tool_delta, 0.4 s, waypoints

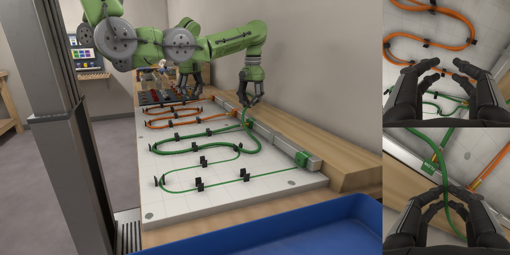R 227 249 801, 0 100 0, -78 0 63, 4, tips 18 -10 148, 18 11 148, -18 11 148, -18 -10 148. L -9 226 876, 0 100 0, 86 0 51, 24, tips 19 20 147, 18 -20 146, -18 -20 147, -18 20 147. Base. Camera 299, -1 40 92, 100 3 0

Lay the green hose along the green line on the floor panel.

R554363470501500504496t500521489i500469483m500471484r500528484 L500499500500500500499t500501500i500500500m500500500r500500500 B500500500
